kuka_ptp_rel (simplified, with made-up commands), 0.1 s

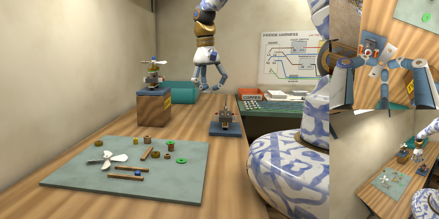R joints 44 22 9 106 -7 57 -29, 388 -264 156, -8 0 -100, 100 -5 -8, 22, tips 0 -24 133, 13 9 130, -13 9 130. Torso joints 491. Base. Camera 211 558 290, 37 -90 -24, -92 -38 -1

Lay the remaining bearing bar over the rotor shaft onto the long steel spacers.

PTP_REL {A1 1.85, A2 -0.63, A3 -0.16, A4 0.74, A5 -0.47, A6 -0.30, A7 -5.02}
GRIP(7.1)
